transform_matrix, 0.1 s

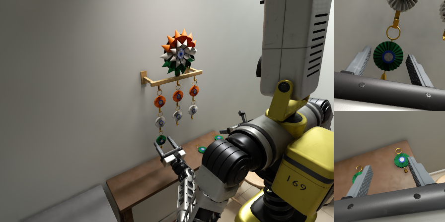R 413 -262 139, 82 -9 -57, -11 -99 0, 68. L 483 138 190, 95 0 32, 0 -100 0, 68. Camera -160 530 801, 72 -47 -50, -55 -83 -1
right matrix: 0.569 -0.106 0.815 0.413 -0.060 -0.994 -0.087 -0.262 0.820 0.001 -0.573 0.139; gripper: 0.068
left matrix: -0.325 -0.003 0.946 0.483 0.001 -1.000 -0.003 0.138 0.946 0.000 0.325 0.190; gripper: 0.068

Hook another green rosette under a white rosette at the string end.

right matrix: 0.580 -0.106 0.808 0.414 -0.061 -0.994 -0.087 -0.263 0.812 0.001 -0.583 0.136
left matrix: -0.325 -0.002 0.946 0.480 0.001 -1.000 -0.002 0.138 0.946 0.000 0.325 0.190
